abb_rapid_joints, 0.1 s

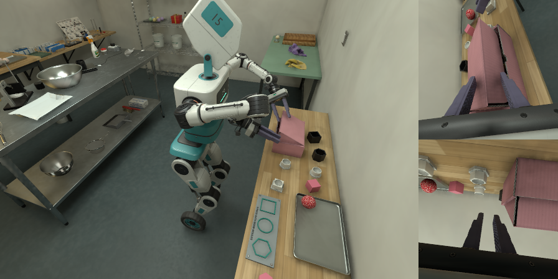R joints 108 -3 -126 129 -146 106 145, 456 -28 142, 94 -3 -34, 5 100 3, 22. L joints 69 82 -79 121 104 -33 -77, 473 203 127, 47 -65 -60, -79 0 -61, 55. Torso joints 337. Base. Camera 412 -918 852, -27 71 -65, 94 34 -3
T_ROB_R: MoveAbsJ [107.9,-3.4,-125.9,129.4,-145.5,105.7,145.5], vmax, fine, tool0;
T_ROB_R: g_MoveTo 22.2;
T_ROB_L: MoveAbsJ [68.7,81.7,-78.7,121.3,103.7,-33.1,-76.7], vmax, fine, tool0;
T_ROB_L: g_MoveTo 55.2;
Set_torso [336.6];
Set_base [0.0,0.0,0.0];

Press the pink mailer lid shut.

T_ROB_R: MoveAbsJ [107.9,-3.5,-125.8,129.3,-145.5,105.7,145.4], vmax, fine, tool0;
T_ROB_L: MoveAbsJ [68.5,82.0,-78.9,121.6,102.7,-32.6,-76.7], vmax, fine, tool0;
T_ROB_L: g_MoveTo 53.6;
Set_base [0.0,0.1,0.0];
